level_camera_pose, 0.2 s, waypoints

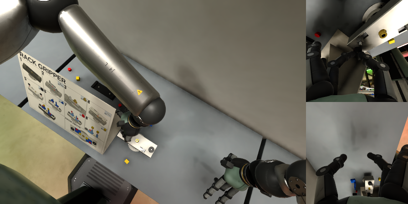R 319 575 -39, 0 100 -1, -52 -1 -85, 52, tips 0 -35 145, 23 103 129, 0 34 147, -23 103 129. L -51 637 118, -33 94 -5, 18 1 -98, 7, tips 0 12 144, 23 -89 139, 0 -12 146, -23 -88 140. Base. Camera 1582, 11 93 36, 99 -11 0
R580644240500600499448499415052t500500500i500500500m500500500r500500500 L487659279467594495518501402007t500500500i500500500m500500500r500500500 B500500500

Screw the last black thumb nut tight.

L487659279467594495516501401000t500486493i500505503m500526485r500502501
